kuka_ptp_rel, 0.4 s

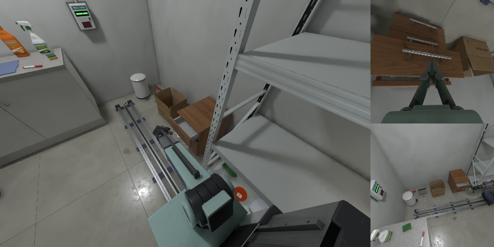R joints 6 68 120 19 -41 -55 81, 657 -182 443, 25 -56 -79, 92 40 0, 0. Torso joints 362. Base. Camera 19 124 1350, 54 -39 -74, -59 -81 0

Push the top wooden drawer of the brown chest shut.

PTP_REL {A1 3.34, A2 -0.85, A3 5.1, A4 6.1, A5 -0.03, A6 2.35, A7 -1.86}
